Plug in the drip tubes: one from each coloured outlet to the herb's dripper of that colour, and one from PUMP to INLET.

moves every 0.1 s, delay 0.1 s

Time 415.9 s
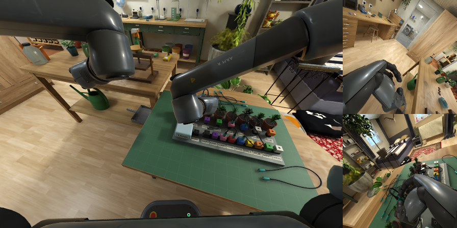C548 R535586349494549587598520496000t518534608i525556608m506545563r486543556e576505293 L437550342479540589591474533005t517469608i525439609m506456575r487460566e400502268 E499547

R500515500
R500530499
R500540500
R500544500
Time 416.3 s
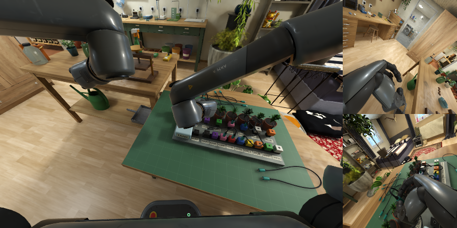C548 R535595349493549587598519497000t518534608i525556608m506545563r486543556e572511299 L437550342479540589591474533005t517469608i525439609m506456575r487460566e400502268 E499547

R500540500e483522518
R500531499t502508497i499491493m500500501
R500518499i499491494
Rt502507498i500492495
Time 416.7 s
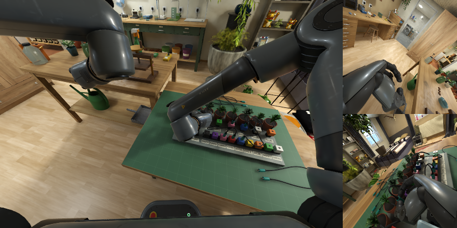C548 R535611349493549587598519497000t518534608i525556608m506545563r486543556e566519305 L437551342479540589591473533005t517469608i525439609m506456575r487460566e401502268 E499547

hold
hold
hold
hold
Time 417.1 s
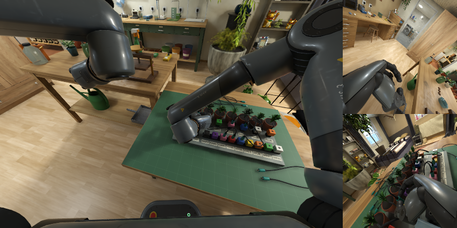C548 R535611349493549587598519497000t518534608i525556608m506545564r486543556e566519305 L437551342479540589591474533005t517469608i525439609m506456575r487460566e400502268 E499547

hold
hold
hold
hold
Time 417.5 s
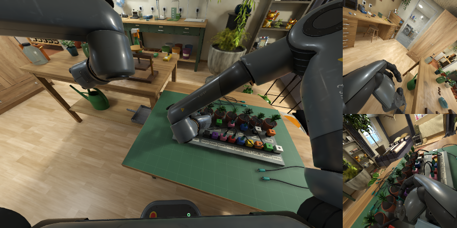C548 R535611349493549587598519497000t518534608i525556608m506545564r486543556e566519305 L437551342479540589591474533005t517469608i525439609m506456575r487460566e400502268 E499547

hold
hold
hold
hold
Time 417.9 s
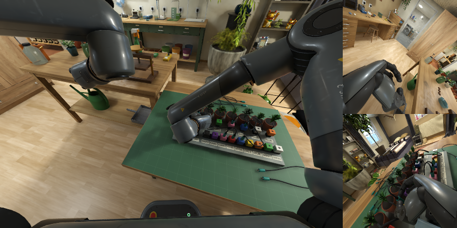C548 R535611349493549587598519497000t518534608i525556608m506545564r486543556e566519305 L437551342479540589591474533005t517469608i525439609m506456575r487460566e400502268 E499547

hold
hold
hold
hold
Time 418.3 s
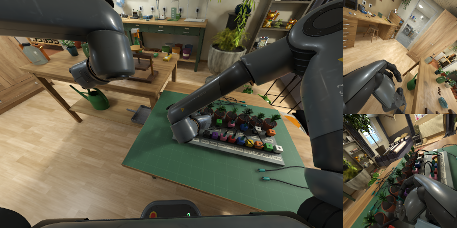C548 R535611349493549587598519497000t518534608i525556608m506545564r486543556e566519305 L437551342479540589591474533005t517469608i525439609m506456575r487460566e401502268 E499547

hold
hold
hold
hold
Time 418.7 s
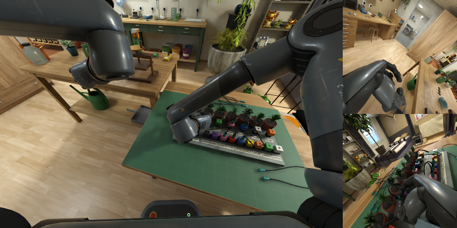C548 R535611349493549587598519497000t518534608i525556608m506545564r486543556e566519305 L437551342479540589591474533005t517469608i525439609m506456575r487460566e401502268 E499547

R499505513499500500500
R498511523498500499500
R498511517498499499500
R499508506t501510495i499492496
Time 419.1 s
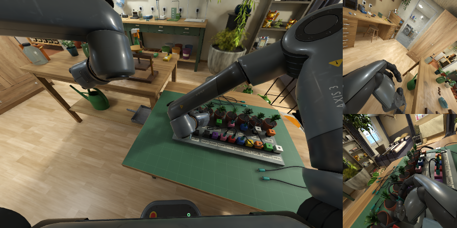C548 R534615355493551586598518497000t518534608i525556608m506545564r486543556e565522306 L437551342479540589591474533005t517469608i525439609m506456575r487460566e400502268 E499547

R500505500
R501506499t501508496i500493496
R501506500
R500506500t502507497
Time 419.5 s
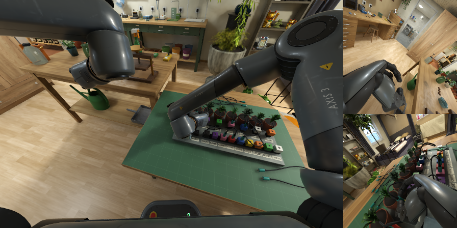C548 R534617355493551586598518497000t516535607i525556609m506545564r486543556e565524308 L437550342479540589591473533005t517469608i525439609m506456575r487460566e400502268 E499547

R499505500
R500505499t502508497i500492495
Rt502510496i499490494
Rt502511495i499489493
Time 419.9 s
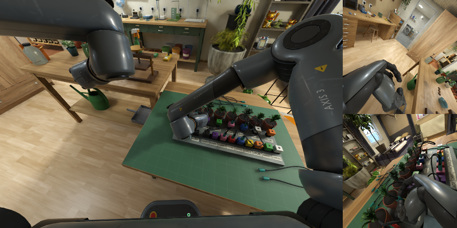C548 R534618356493550586598518497000t517535607i525556609m506545564r486543556e564525308 L437551342479540589591473533005t517469608i525439609m506456575r487460566e401502268 E499547

Rt502513494i499487492
Rt502515493i499486491
hold
R501504498t502512495i499488493
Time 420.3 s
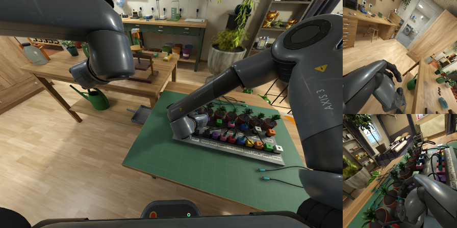C548 R534618356493551586598518497000t517536607i525556609m506545564r486543556e564525308 L437551342479540589591473533005t517469608i525439609m506456575r487460566e401502268 E499547

R501504497t502510496i499490494
R501503495t502508497i500491495
R501503495i499492495
R501504495t501507498i499493496
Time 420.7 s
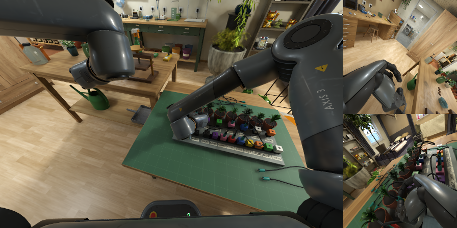C548 R534618355493550586598518497000t517535607i525556609m506545564r486543556e564525308 L437551342479540589591473533005t517469608i525439609m506456575r487460566e401502268 E499547

R501504495
R501504495t501506498
hold
R500503498i500493496
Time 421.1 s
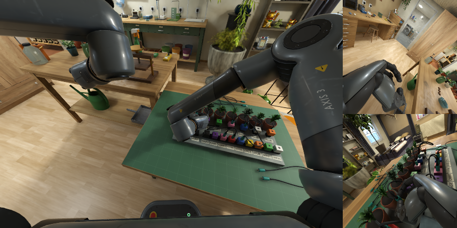C548 R534618354493551586598518497000t517535607i525557610m506545564r486543556e564525308 L437550342479540589591474533005t517469608i525439609m506456575r487460566e401502268 E499547

hold
hold
hold
hold
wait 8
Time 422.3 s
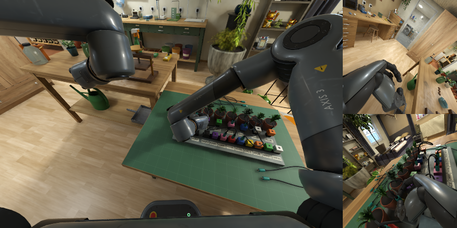C548 R534618353493551586598518497000t518535607i525557610m506545564r486543556e564525308 L437550342479540589591473533005t517469608i525439609m506456575r487460566e401502268 E499547

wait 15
Rt501507497i500492495
Rt502513494i499487492m500500501r500500501
Rt503517492i499484489
R500503499
Ri499483489m500500499
Rt503517491r500500499
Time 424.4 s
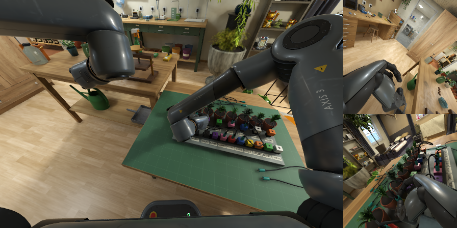C548 R534618353493550586598518497000t517535607i525557610m506545564r486543557e564525308 L437550342479540589591473533005t517469608i525439609m506456575r487460566e401502268 E499547

hold
hold
R501506499
R501508499
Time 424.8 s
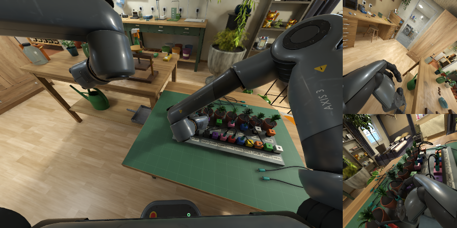C548 R534618354493550586598518497000t517535607i525557610m506545563r486543556e564525308 L437550342479540589591473533005t517469608i525439609m506456575r487460566e401502268 E499547

hold
R501507498
hold
hold
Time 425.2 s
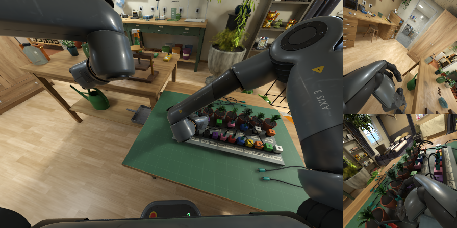C548 R534619354493550586598518497000t517535607i525557610m506545563r486543556e564526308 L437551342479540589591473533005t517469608i525439609m506456575r487460566e401502268 E499547

R501507497
hold
R501508497
hold
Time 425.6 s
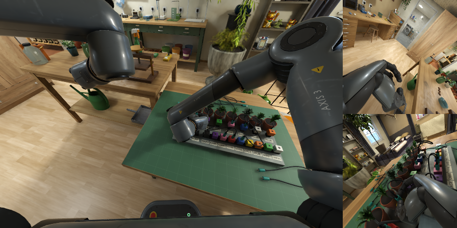C548 R534619354493550586598518497000t517535607i525557610m506545563r486543556e564526308 L437551342479540589591473533005t517469608i525439609m506456575r487460566e401502268 E499547

hold
R501505498
hold
hold
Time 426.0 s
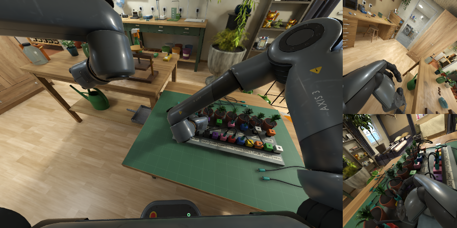C548 R534620353493550586598518497000t517535607i525556610m506545563r486543556e564526309 L437550342479540589591473533005t517469608i525439609m506456575r487460566e401502268 E499547

R501502499
hold
R501501500
hold
